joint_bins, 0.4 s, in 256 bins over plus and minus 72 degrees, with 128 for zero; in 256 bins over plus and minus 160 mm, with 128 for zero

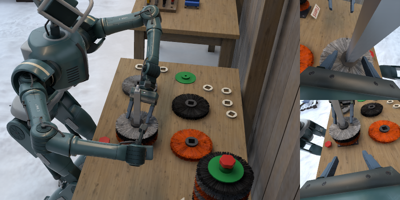R joints 92 54 -95 66 -39 93 -95, 497 -275 895, -23 71 -66, 95 31 0, 74. L joints 109 23 -117 104 -45 23 -39, 426 -82 872, 0 -75 -66, -100 -2 2, 74. Torso joints 262. Base. Camera 849 -1239 1932, -24 75 -62, 94 33 3

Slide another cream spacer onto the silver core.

128 128 128 128 128 128 128 172 129 147 132 131 130 141 121 172 128 128 128 128
